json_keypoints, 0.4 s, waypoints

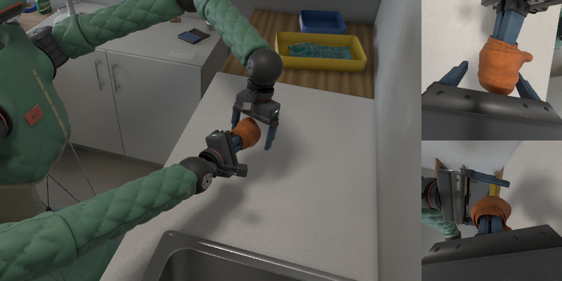R 795 -113 161, 52 85 -11, 31 -31 -90, 4. L 813 -88 146, -7 -12 -99, -85 53 0, 100. Base. Camera 791 -896 840, -8 74 -66, 99 12 2
{"right": {"points": [731.9, -214.7, 174.4, 791.1, -109.7, 172.0, 798.4, -117.0, 150.8]}, "left": {"points": [821.3, -73.6, 264.8, 762.1, -55.7, 145.7, 863.8, -119.4, 146.1]}, "base": [0.0, 0.0, 0.000]}

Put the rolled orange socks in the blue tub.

{"right": {"points": [731.9, -214.7, 174.3, 791.7, -110.2, 170.4, 797.9, -116.4, 152.3]}, "left": {"points": [821.1, -73.2, 264.0, 788.6, -72.0, 145.1, 836.7, -102.1, 145.2]}, "base": [-0.1, 0.0, 0.000]}
